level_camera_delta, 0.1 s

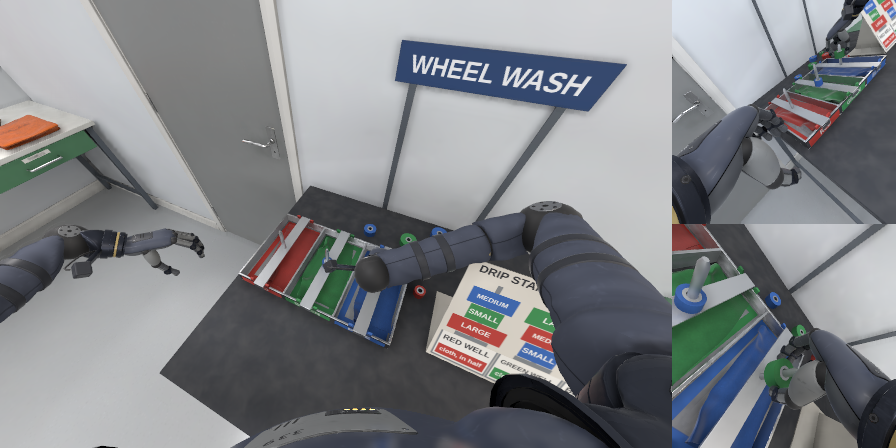R 122 610 317, 19 98 -4, 25 -1 97, 39, tips 15 18 124, 24 71 126, 6 72 125, -10 42 56, -22 42 51. L -402 548 325, 35 93 -5, -75 25 -61, 60, tips 15 -9 124, 21 -84 125, 4 -84 125, -13 -84 122, -27 -86 109. Base. Head -8 50. Camera 715, 0 77 64, 100 0 0

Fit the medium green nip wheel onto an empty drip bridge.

R500505500500500500486t501513497i499493499m500493498r500500500l500500500 L500500500500500500499t500500500i500500500m500500500r500501500l500501501 B500500500
